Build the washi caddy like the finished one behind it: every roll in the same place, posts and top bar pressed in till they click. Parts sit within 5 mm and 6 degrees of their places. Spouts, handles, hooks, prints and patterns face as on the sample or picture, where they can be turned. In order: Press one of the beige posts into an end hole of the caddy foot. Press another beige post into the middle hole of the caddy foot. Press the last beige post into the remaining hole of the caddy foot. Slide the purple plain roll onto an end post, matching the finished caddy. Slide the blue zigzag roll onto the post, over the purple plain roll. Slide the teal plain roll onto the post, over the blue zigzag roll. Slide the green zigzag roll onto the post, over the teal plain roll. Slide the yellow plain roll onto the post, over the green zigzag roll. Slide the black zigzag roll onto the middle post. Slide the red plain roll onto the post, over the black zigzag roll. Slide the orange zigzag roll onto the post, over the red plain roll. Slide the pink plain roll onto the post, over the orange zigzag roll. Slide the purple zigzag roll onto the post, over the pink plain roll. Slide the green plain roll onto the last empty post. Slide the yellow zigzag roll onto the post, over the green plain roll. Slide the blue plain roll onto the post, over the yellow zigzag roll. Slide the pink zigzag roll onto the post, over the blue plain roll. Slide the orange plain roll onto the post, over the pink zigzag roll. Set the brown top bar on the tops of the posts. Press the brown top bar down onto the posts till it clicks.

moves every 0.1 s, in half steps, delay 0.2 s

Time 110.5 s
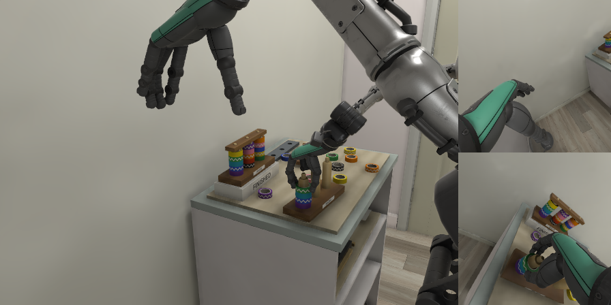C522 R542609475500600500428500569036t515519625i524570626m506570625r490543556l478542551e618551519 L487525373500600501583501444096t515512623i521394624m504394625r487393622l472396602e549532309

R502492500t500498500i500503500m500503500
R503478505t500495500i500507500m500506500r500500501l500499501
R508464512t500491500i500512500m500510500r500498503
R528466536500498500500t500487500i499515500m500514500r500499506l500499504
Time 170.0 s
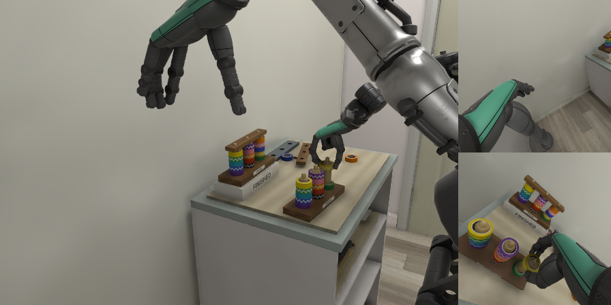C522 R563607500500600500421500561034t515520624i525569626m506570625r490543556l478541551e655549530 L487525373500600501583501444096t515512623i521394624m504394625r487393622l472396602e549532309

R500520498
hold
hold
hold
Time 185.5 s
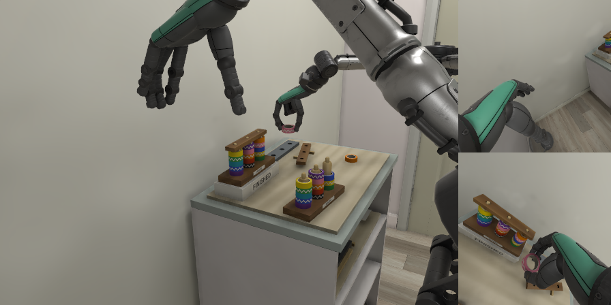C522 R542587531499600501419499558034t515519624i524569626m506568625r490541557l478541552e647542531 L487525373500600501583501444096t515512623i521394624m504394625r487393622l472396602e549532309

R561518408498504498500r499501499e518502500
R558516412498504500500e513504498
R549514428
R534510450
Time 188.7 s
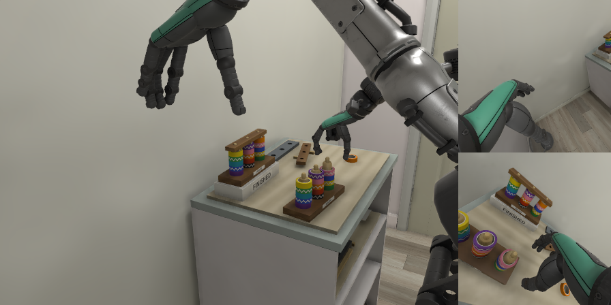C522 R571602513500600500422500563068t515505625i524588626m507588626r490540564l478540556e666543531 L487525373500600501583501444096t515512623i521394624m504394625r487393622l472396602e549532309

R554528588500502500500l501500502
R556528589
R556528589500502500500
R556526589l500499501
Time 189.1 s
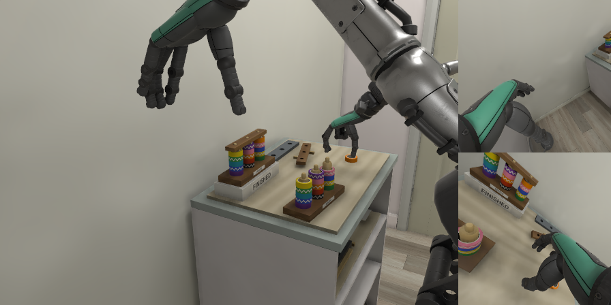C522 R583608532500600500423500564068t515505625i524588626m507588626r490540566l478540559e683538527 L487525373500600501583501444096t515512623i521394624m504394625r487393622l472396602e549532309

R554526588502504500500
R551524583
R542520565
R528514546
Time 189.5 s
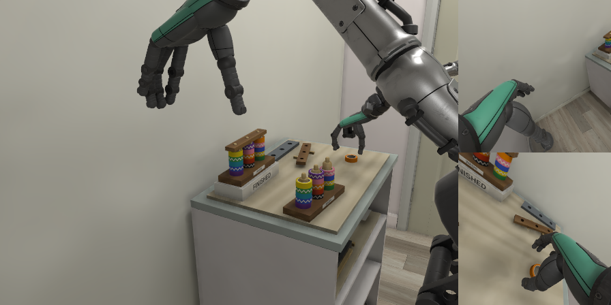C522 R595614551500600500424500565068t515505625i524588626m507588626r490540566l478539560e691535523 L487525373500600501583501444096t515512623i521394624m504394625r487393622l472396602e549532309

R514508523
R505502507
hold
hold
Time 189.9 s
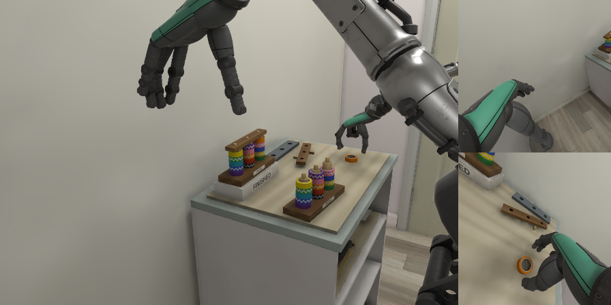C522 R600616559500600500424500565068t515505625i524588626m507588626r490540566l478539560e693534522 L487525373500600501583501444096t515512623i521394624m504394625r487393622l472396602e549532309

hold
hold
R498498498
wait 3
R500508500t500504500i500497500m500495500
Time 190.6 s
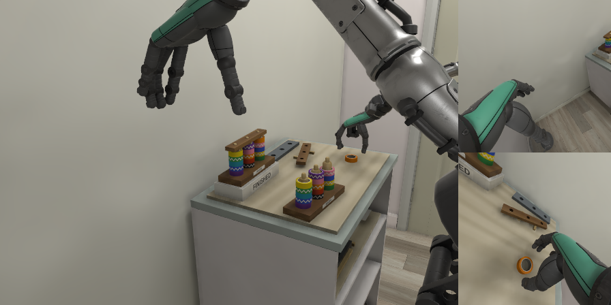C522 R600616559500600501424500565068t515505625i524588626m507588626r490540566l478539560e693533522 L487525373500600501583501444096t515512623i521394624m504394625r487393622l472396602e549532309

R500520502
R500530502498500500500t500504500i500497500m500495500
R500534502t500504500i500497500m500494500
R500530500t500504500i500497500m500494500
R500522500t500504500i500496500m500494500
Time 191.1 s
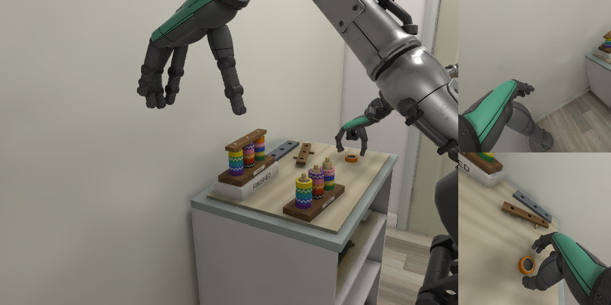C522 R600620559500600500424500565061t515509625i524585626m507584626r490540566l478539560e692535522 L487525373500600501583501444096t515512623i521394624m504394625r487393622l472396602e549532309

R500510500t500504500i500496500m500494500
Rt500504500i500496500m500494500
Rt500504500i500495500m500494500
Rt500504500i500495500m500494500
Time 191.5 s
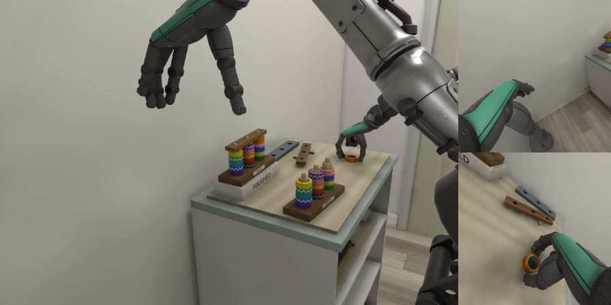C522 R600625559500600500424500565050t515513625i524581626m507576626r490540566l478539560e690536523 L487525373500600501583501444096t515512623i521394624m504394625r487393622l472396602e549532309

Rt500504500i500494500m500494500
Rt500505500i500494500m500494500
Rt500500499i500493499m500499499
Ri500493500
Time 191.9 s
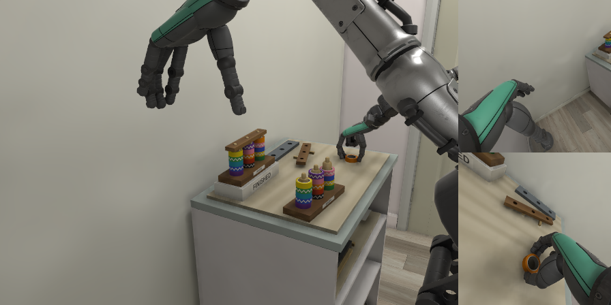C522 R600625559500600500424500565040t515517625i524575626m507570626r490540566l478539560e690536523 L487525373500600501583501444096t515512623i521394624m504394625r487393622l472396602e549532309

R500498500i500494500
R497482495i500495500
R491462486t500507500i500499499m500497499l501500499
R476452458t501515498i499496498m500494498r500501498l501501498
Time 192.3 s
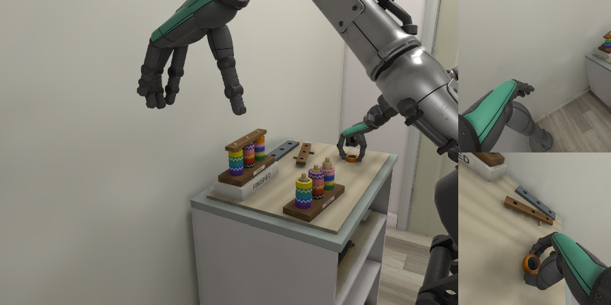C522 R600625559500600500424500565038t515516624i524568626m507569625r490540566l478539560e690536523 L487525373500600501583501444096t515512623i521394624m504394625r487393622l472396602e549532309

R460450433500498500500t502522496i499493497m499491497r500500497l501500497
R451452419500496500500t502521496i499490498m499490497l501500497
R449456417i499489497m499489496r500500497l501500497
R447456416500496500500r500500497
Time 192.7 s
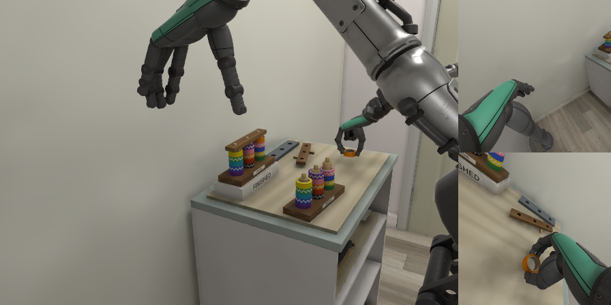C522 R595616551500600500424500565035t515518624i524567625m507569625r490540564l479539558e691535523 L487525373500600501583501444096t515512623i521394624m504394625r487393622l472396602e549532309

R447456416t501520496i498490497l500500498
R450456415498496500500m500490497r500500497l500500498e453510519
R448456414
R447456416500496500500r500501497l500501498
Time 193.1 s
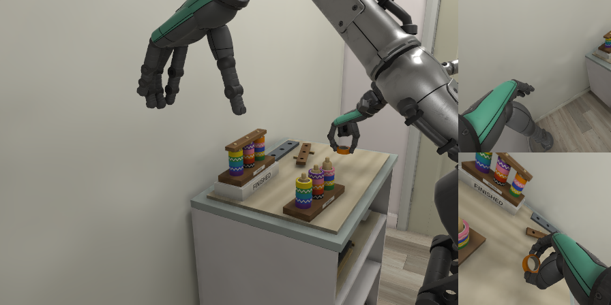C522 R584606533500600500422500563034t515518624i524566625m506568625r490540561l479539555e685538526 L487525373500600501583501444096t515512623i521394624m504394625r487393622l472396602e549532309

R450458415
R449456417500498502500
R450462421500498502500t502521496r500501498l500501499e416508512
R463482438
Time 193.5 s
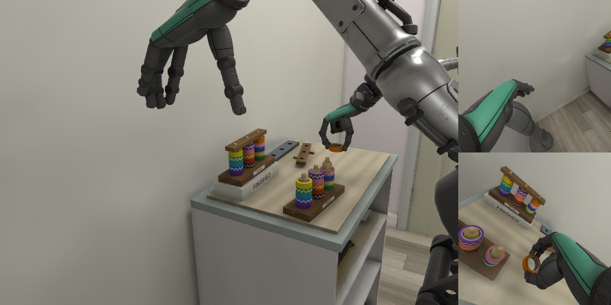C522 R572597514500600500421500561034t515518624i524567625m506568625r490540558l479540553e672540530 L487525373500600501583501444096t515512623i521394624m504394625r487393622l472396602e549532309

R476500458500498498500
R489506482r500502499l500501499
hold
R502500500498500502500
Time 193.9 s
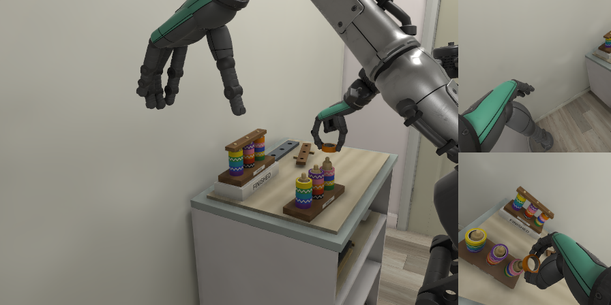C522 R564592501500600500420500560034t515518624i524567625m506568625r490541557l478541552e657542532 L487526373500600501583501444096t515512623i521394624m504394625r487393622l472396602e549532309

R500500500
R500500500500500500500
hold
R500502500
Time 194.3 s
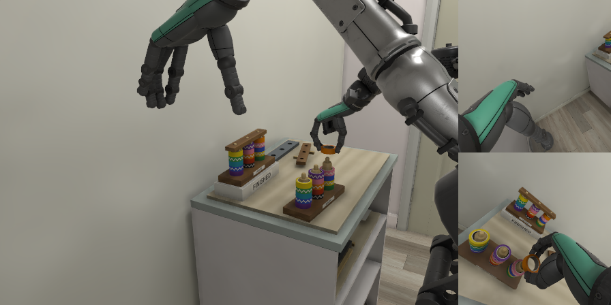C522 R564593500499600499420500560034t515518624i524567625m506568625r490543556l478542551e656543531 L487525373500600501583501444096t515512623i521394624m504394625r487393622l472396602e549532309

R498512500
R496526497
R496540497
R498548500
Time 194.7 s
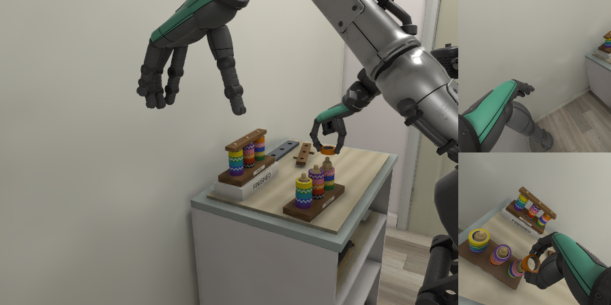C522 R563594500500600500420500560034t515518624i524567625m506568625r490543556l478542551e656543531 L487525373500600501583501444096t515512623i521394624m504394625r487393622l472396602e549532309

R500542500502500498500
R500530500
R500514500
hold
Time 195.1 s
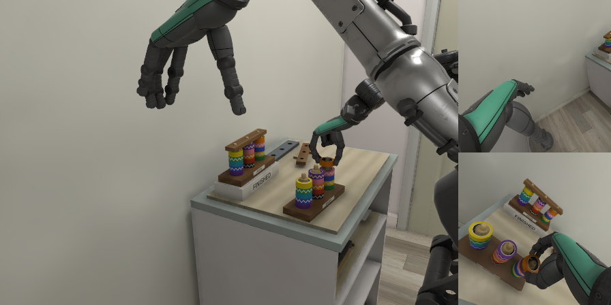C522 R563603500500600500420500560034t515518624i524567625m506568625r490543556l478542551e655547531 L487525373500600501583501444096t515512623i521394624m504394625r487393622l472396602e549532309

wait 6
R502498500t500511498i499495499m500495498
Rt499500500i500499500m500499500
R502500498t500499500i500501500m500501500
Rt500499500i500502500m500502500
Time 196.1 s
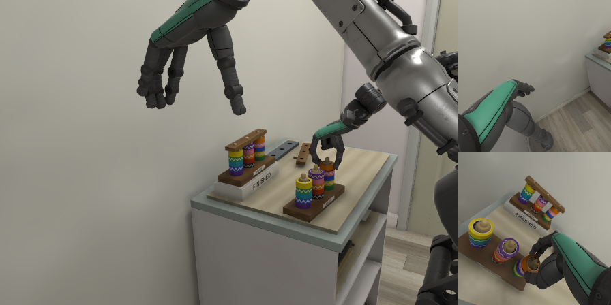C522 R563605500500600501420500560035t515518624i523567625m506568625r490543556l478542551e655548531 L487525373500600501583501444096t515512623i521394624m504394625r487393622l472396602e549532309

R502498500t501499500i500503500m500503500
R500492502t500498500i500503500m500503500
R499476504t500493500i500511500m500510500r500499504l500499503
R498462512500498500500t500492500i500513500m500512500
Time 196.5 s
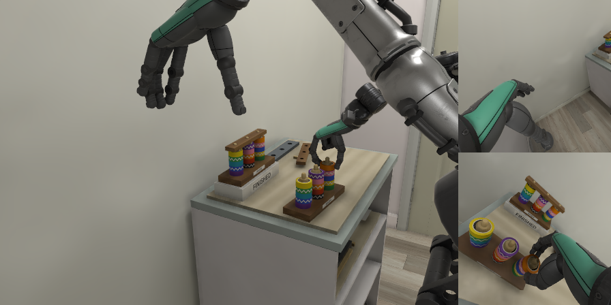C522 R563604500500600501420500560039t515516624i524570625m506571625r490543556l478542551e655548531 L487525373500600501583501444096t515512623i521394624m504394625r487393622l472396602e549532309

R498464542500494502500t500496500r500498507l501498506
R497478577500490502500l500499503
R499502600500488502500t500501500r499501503l500500503
R499520608502486502500r500500502l500500502e544484496
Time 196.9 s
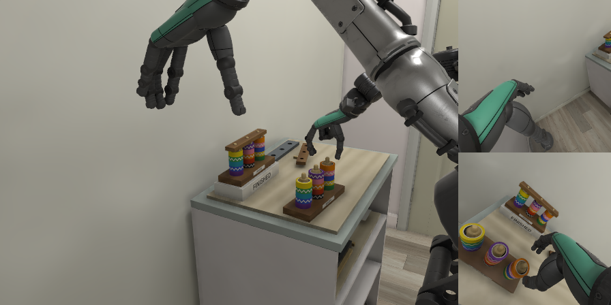C522 R563598506500600501418499558058t515509624i524582625m506583625r490541562l478540556e658545531 L487526372500600501583501444096t515512623i521394624m504394625r487393622l472396602e549532309

R499530608502486502500r500500502e533488496
R497530607502484502500e525496497
R497532606502484502500l501500501e513500498
R499532608502484502500r500499501
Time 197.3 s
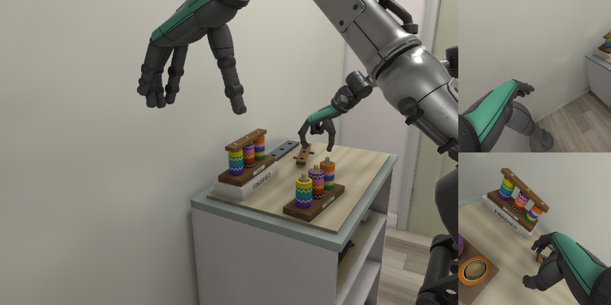C522 R562602529499600501413499549058t515510624i524583625m506583625r490541565l478540558e667541531 L487525373500600501583501445096t515512623i521394624m504394625r487393622l472396602e549532309

R499532608501484504500
R497532606499486504500l500499501
R497532606502488502500
R497530599502488502500
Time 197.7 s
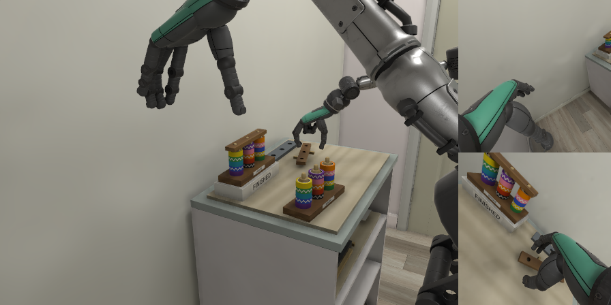C522 R562609553497600501407497538058t515510624i524583625m506583625r490540566l479540559e668542530 L487525373500600501583501444096t515512623i521394624m504394625r487393622l472396602e549532309

R499524579502492500500
R499518555502496500500
R500510529
hold
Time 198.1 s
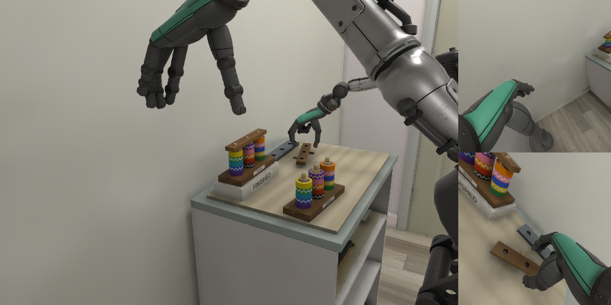C522 R562615572496600501405496531058t515510624i524583625m506583625r490540566l479539560e661546531 L487525373500600501583501444096t515512623i521394624m504394625r487393622l472396602e549532309

R500498500
hold
R500500500t500503500i500497500m500497500
R500508500t500505500i500495500m500495500
